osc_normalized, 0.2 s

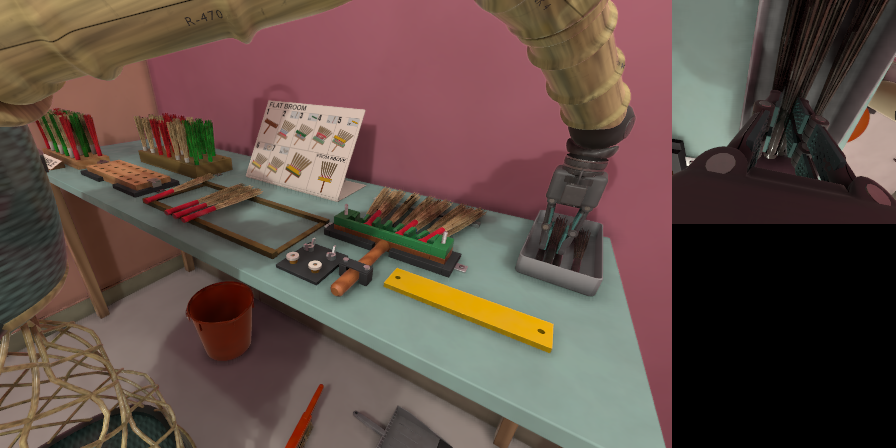R 896 -628 47, 0 0 -100, 11 -99 0, 19. Base. Camera 175 -690 355, 65 62 -45, 70 -72 2

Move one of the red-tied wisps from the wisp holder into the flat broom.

[-0.003, -0.003, 0.118, 0.000, 0.000, 0.000, 0.67, 0.000, 0.000, 0.000]
